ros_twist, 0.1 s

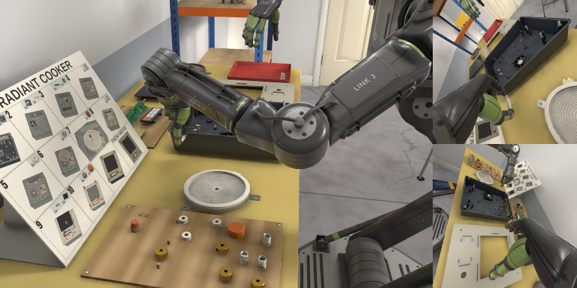R 382 -321 200, 1 0 -100, 53 85 1, 96, tips 15 -12 123, 21 106 124, 4 106 125, -13 107 122, -28 104 102. L 536 159 81, 12 -1 -99, 9 100 0, 21, tips 15 -21 125, 15 -70 125, 6 -45 62, -10 -42 56, -22 -41 51. Base. Camera 298 963 506, 17 -87 -47, -98 -19 0

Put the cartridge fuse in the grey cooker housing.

right_twist: {linear: {x: 0.000, y: 0.000, z: 0.000}, angular: {x: 0.00, y: 0.00, z: 0.00}}
right_gripper: {position: 0.096}
right_thumb: {thumb_x: 0.000, thumb_y: 0.000, thumb_z: 0.000}
right_index: {index_x: 0.000, index_y: 0.000, index_z: 0.000}
right_middle: {middle_x: 0.000, middle_y: 0.000, middle_z: 0.000}
right_ring: {ring_x: 0.000, ring_y: 0.000, ring_z: 0.000}
right_little: {little_x: 0.000, little_y: 0.000, little_z: 0.000}
left_twist: {linear: {x: 0.008, y: -0.238, z: 0.045}, angular: {x: 0.00, y: -0.21, z: 0.13}}
left_gripper: {position: 0.006}
left_thumb: {thumb_x: 0.000, thumb_y: 0.000, thumb_z: 0.000}
left_index: {index_x: 0.000, index_y: 0.000, index_z: 0.000}
left_middle: {middle_x: 0.000, middle_y: 0.000, middle_z: 0.000}
left_ring: {ring_x: 0.000, ring_y: 0.000, ring_z: 0.000}
left_little: {little_x: 0.000, little_y: 0.000, little_z: 0.000}
cmd_vel: {linear: {x: 0.000, y: 0.000}, angular: {z: 0.00}}
